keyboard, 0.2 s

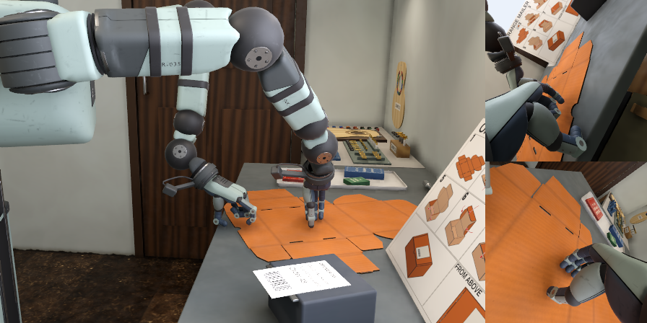R 153 373 959, 3 100 -8, 12 7 99, 36, tips 13 15 104, 18 62 105, 3 65 105, -10 65 102. L -8 386 944, 25 97 0, -90 23 38, 29, tips 13 -11 91, 13 -69 92, 5 -37 63, -8 -34 56. Base. Camera 390, 0 25 97, 100 -1 0

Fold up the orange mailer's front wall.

R> f1 z11 index 0 1 0 L> d4 r2 w1 z2
